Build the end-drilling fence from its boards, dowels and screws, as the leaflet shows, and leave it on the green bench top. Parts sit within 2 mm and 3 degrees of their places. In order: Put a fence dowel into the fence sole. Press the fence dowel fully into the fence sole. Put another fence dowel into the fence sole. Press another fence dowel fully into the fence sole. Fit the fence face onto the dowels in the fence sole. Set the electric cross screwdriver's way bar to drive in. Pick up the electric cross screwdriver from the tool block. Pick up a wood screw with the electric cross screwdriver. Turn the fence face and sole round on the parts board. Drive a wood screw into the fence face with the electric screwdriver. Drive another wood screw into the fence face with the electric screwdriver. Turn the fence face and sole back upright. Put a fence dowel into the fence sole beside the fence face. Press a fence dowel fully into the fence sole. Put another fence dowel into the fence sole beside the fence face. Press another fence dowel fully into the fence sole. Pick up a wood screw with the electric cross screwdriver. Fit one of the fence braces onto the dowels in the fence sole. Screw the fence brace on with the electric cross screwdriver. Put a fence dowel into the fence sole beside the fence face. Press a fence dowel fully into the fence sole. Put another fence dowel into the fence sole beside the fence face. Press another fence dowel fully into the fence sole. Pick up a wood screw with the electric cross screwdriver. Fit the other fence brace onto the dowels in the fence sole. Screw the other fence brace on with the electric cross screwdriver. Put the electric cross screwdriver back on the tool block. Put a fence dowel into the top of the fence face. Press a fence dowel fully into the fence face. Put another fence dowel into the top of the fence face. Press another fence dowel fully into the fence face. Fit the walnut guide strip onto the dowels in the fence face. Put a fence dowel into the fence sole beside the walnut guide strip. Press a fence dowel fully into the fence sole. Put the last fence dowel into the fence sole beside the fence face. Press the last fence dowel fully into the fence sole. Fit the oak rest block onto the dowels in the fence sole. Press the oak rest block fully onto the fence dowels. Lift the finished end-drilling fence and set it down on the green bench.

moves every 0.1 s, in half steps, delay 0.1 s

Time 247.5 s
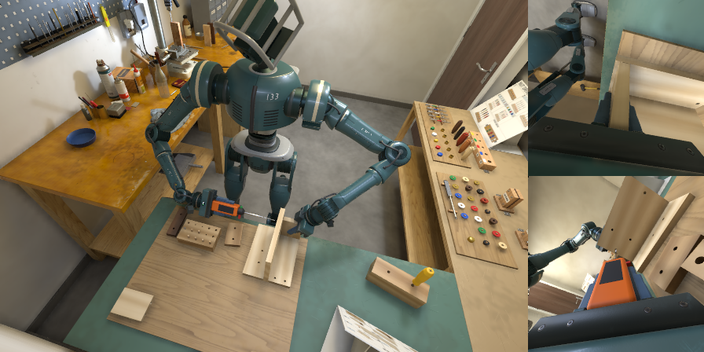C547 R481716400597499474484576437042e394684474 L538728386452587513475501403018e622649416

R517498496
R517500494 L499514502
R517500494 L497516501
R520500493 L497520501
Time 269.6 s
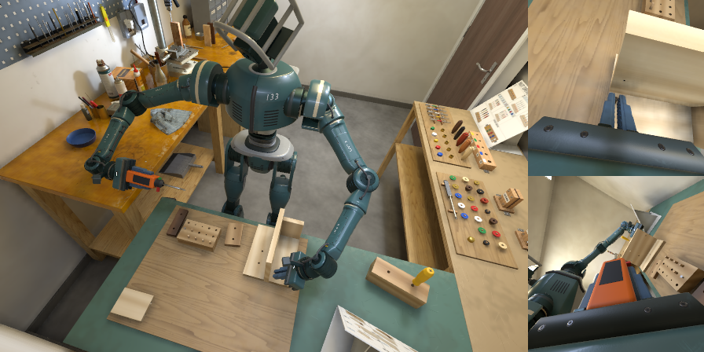C547 R410675400597500474483576437042e374654484 L522728340440579516526500597006e591659392

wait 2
L502504501500498500500
L504510500502496501500
L504516500
L502518501501498503500
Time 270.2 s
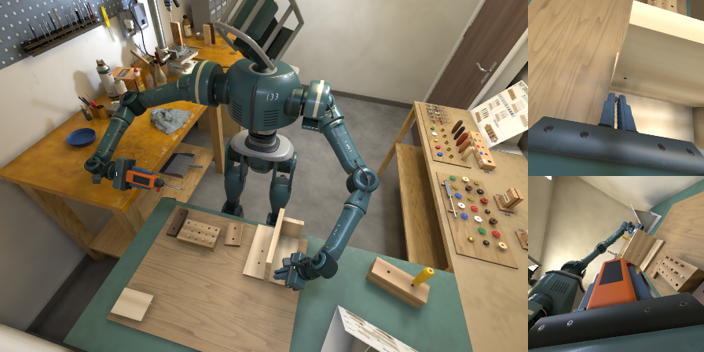C547 R410675400597500474483576437042e374654484 L523730340440578516524499597006e591659392

L502518501
L502516501
L500514500
L500514500
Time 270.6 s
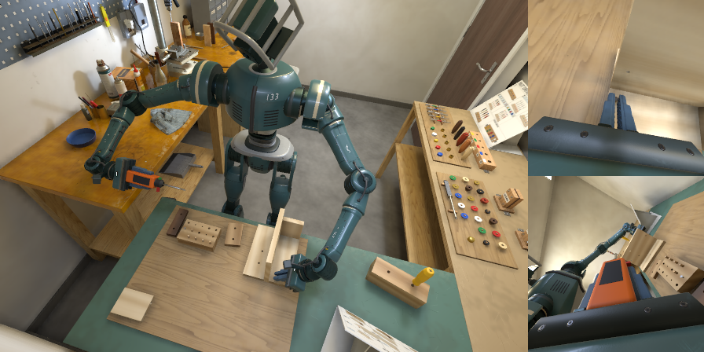C547 R410675400597500474483576437042e374654484 L523734340439578516524499597006e590661393

L501512498
L501510498
hold
hold
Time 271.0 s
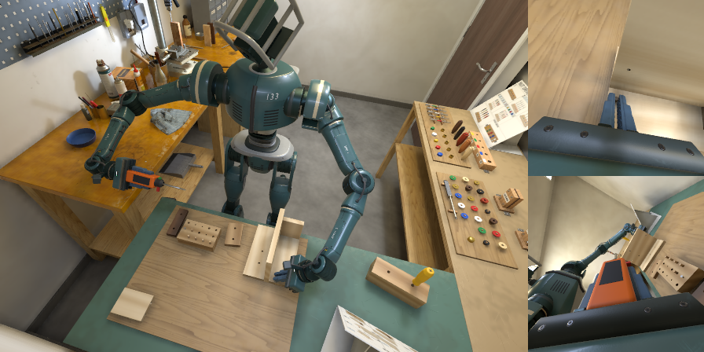C547 R410675400597500474483576437042e374654484 L523735341439578516524499597006e589662393

hold
L501504498
hold
L500500500500500500500
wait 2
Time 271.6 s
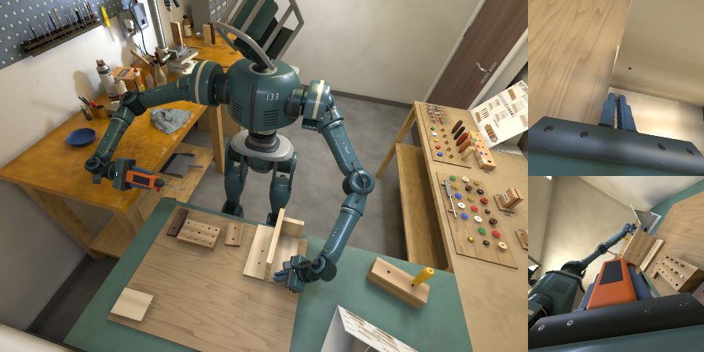C547 R410675400597500474483576437042e374654484 L523736341439578516524499597006e589663393

hold
L500500500
hold
hold
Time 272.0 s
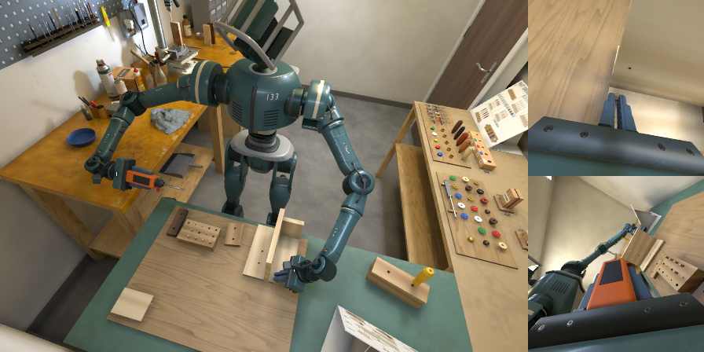C547 R410675400597500474483576437042e374654484 L523735341439578516524499597006e589663393

hold
hold
L499502502500500500514
hold
hold
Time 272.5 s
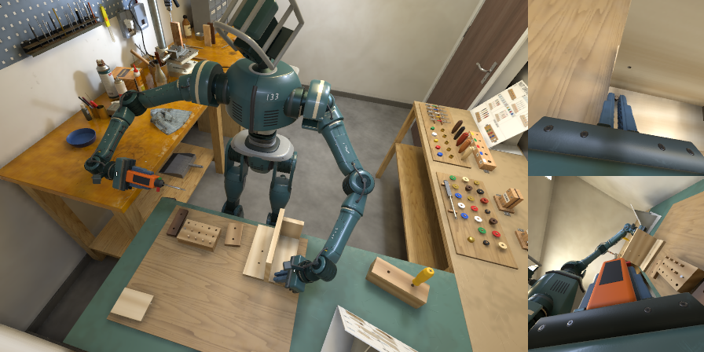C547 R410675400597500474483576437042e374654484 L523736341439578516524499597012e589663393

hold
hold
L501498498499500497500
L499494497498500493500
L496488499496500488500
